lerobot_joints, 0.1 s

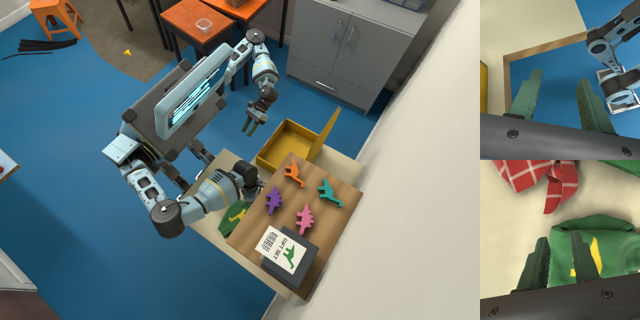R joints 145 20 -103 102 -97 80 57, 562 -56 852, 38 -6 -92, 40 -89 22, 25. L joints 120 97 -97 143 -52 51 -94, 298 219 815, -5 -80 -60, -88 32 -35, 40. Torso joints 256. Base. Camera 742 -372 1936, -30 35 -89, 80 60 -3
{"right_j1.pos": 145.0, "right_j2.pos": 19.6, "right_j3.pos": -103.4, "right_j4.pos": 102.2, "right_j5.pos": -96.8, "right_j6.pos": 80.0, "right_j7.pos": 56.8, "right_grip.pos": 22, "left_j1.pos": 120.5, "left_j2.pos": 97.0, "left_j3.pos": -97.1, "left_j4.pos": 143.2, "left_j5.pos": -51.7, "left_j6.pos": 51.0, "left_j7.pos": -93.6, "left_grip.pos": 36, "t1.pos": 255.6, "forward.pos": 0.0, "left.pos": 0.0, "turn_left.pos": 0.0}

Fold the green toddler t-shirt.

{"right_j1.pos": 144.1, "right_j2.pos": 19.6, "right_j3.pos": -103.6, "right_j4.pos": 102.6, "right_j5.pos": -101.8, "right_j6.pos": 77.5, "right_j7.pos": 64.7, "right_grip.pos": 19, "left_j1.pos": 120.4, "left_j2.pos": 97.0, "left_j3.pos": -97.1, "left_j4.pos": 143.1, "left_j5.pos": -51.7, "left_j6.pos": 51.0, "left_j7.pos": -93.7, "left_grip.pos": 36, "t1.pos": 255.7, "forward.pos": -0.1, "left.pos": 0.0, "turn_left.pos": 0.0}
